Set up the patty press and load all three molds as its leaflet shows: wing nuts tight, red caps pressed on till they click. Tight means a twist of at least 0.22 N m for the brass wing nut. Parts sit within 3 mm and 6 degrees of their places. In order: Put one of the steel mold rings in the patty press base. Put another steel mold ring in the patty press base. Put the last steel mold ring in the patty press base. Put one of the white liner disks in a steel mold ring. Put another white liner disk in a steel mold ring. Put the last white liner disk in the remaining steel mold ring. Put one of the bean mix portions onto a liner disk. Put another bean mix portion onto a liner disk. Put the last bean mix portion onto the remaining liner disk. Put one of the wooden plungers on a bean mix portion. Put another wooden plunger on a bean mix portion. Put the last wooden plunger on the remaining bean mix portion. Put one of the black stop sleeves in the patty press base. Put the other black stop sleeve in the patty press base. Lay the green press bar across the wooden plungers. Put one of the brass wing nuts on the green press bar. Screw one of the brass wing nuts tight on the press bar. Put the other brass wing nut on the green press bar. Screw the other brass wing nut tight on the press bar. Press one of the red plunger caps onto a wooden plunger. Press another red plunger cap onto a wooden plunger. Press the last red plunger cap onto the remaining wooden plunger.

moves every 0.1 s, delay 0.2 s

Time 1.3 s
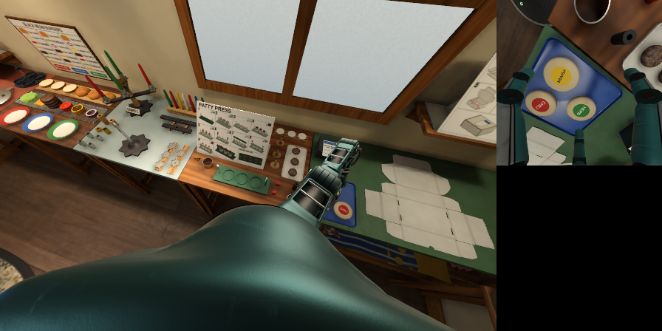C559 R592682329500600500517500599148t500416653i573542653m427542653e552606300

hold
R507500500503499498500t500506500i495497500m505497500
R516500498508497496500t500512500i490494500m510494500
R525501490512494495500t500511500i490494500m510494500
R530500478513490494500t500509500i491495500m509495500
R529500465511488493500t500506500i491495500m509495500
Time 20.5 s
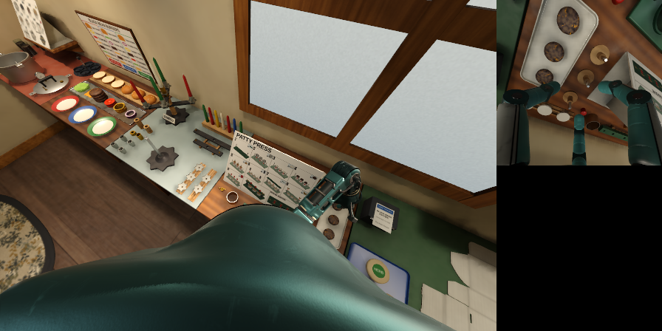C559 R590673311495599510413491549070t500457652i537521653m462522653e531636272

B506500500
B506500500
B505500500
B504500500
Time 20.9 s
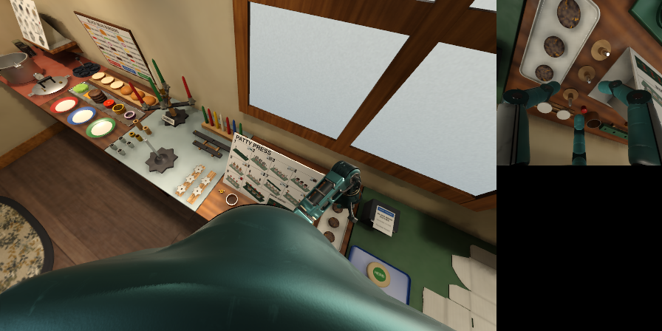C559 R590673311495599510413491549070t500457652i537521653m462522653e531636272

hold
B502500500
hold
hold
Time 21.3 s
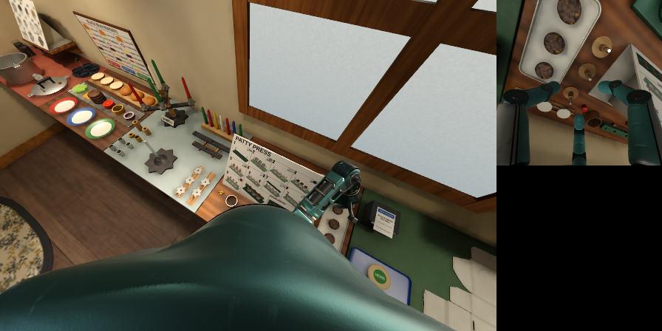C559 R590673311495599510413491549070t500457652i537521653m462522653e531636272

hold
hold
hold
hold
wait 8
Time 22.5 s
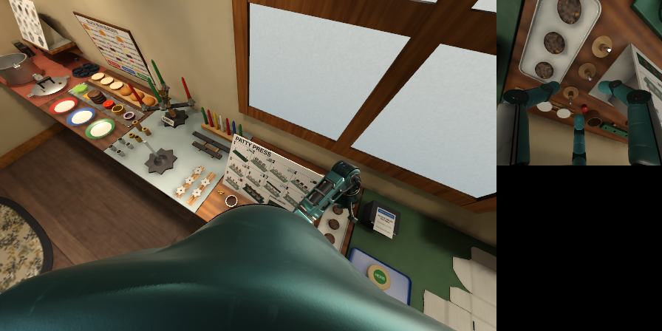C559 R590673311495599510413491549070t500457652i537521653m462522653e531636272

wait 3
R500500501500499500500
R500502506499495500500t500494501i505503500m495503500
R499504512498491501500i506503500
R498505517498487501500t500495500
R498506521497484501500
R498507522497483501500
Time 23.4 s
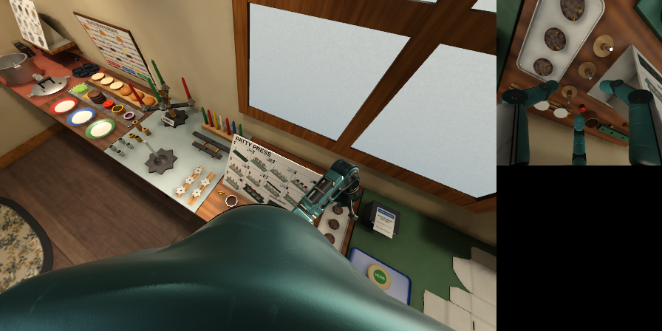C559 R590674314493599508410491542078t500453653i540523653m459524653e532636274

R497507522497482501500
R496507522497482502500
R495507523498483502500
R495507522498483501500
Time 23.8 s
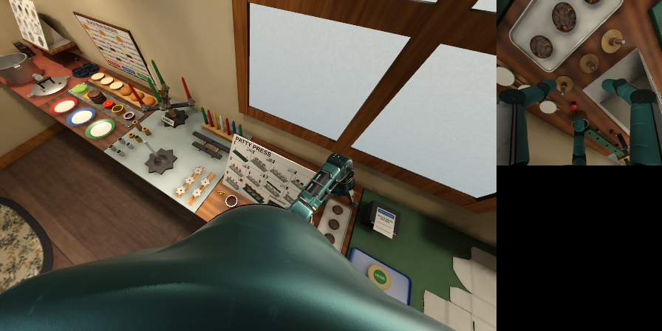C559 R589677322490600501402490518082t500451653i543525653m458525653e533633279

R494506522498482501500
R493506521497482501500
R493506522497482501500
R492507521498483501500
